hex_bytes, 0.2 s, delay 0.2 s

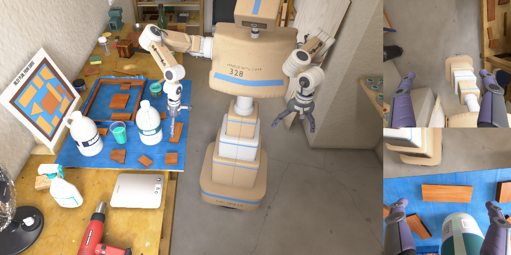R -105 975 961, 0 100 0, -18 0 -98, 126, tips 0 -85 140, 0 85 140. L 384 771 733, 0 100 0, -97 0 23, 126, tips 0 75 146, 0 -74 147. Base. Camera 1056, -2 72 69, 100 3 0

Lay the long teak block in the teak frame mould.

7E080093C800800800000800800800800800800800800800800800800000800800800800800800800800800
